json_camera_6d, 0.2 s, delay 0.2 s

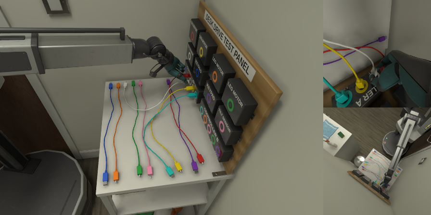R 111 -127 892, 80 56 24, -14 -21 97, 3, tips 21 33 120, 15 70 123, 7 33 70, -8 29 64, -17 30 56. Base. Camera 644, 2 -69 -72
{"arm": {"position": [0.111, -0.127, 0.892], "rotation": [-0.589, 0.804, 0.083, -0.144, -0.206, 0.968], "gripper": 0.003, "thumb": [0.021, 0.033, 0.120], "index": [0.015, 0.070, 0.123], "middle": [0.007, 0.033, 0.070], "ring": [-0.008, 0.029, 0.064], "little": [-0.017, 0.030, 0.056]}, "base": [0.000, 0.000, 0.000]}

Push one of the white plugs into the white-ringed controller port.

{"arm": {"position": [0.090, -0.125, 0.885], "rotation": [-0.589, 0.804, 0.083, -0.144, -0.205, 0.968], "gripper": 0.007, "thumb": [0.016, 0.028, 0.121], "index": [0.015, 0.068, 0.123], "middle": [0.007, 0.034, 0.079], "ring": [-0.009, 0.030, 0.074], "little": [-0.017, 0.031, 0.068]}, "base": [0.000, 0.000, 0.000]}
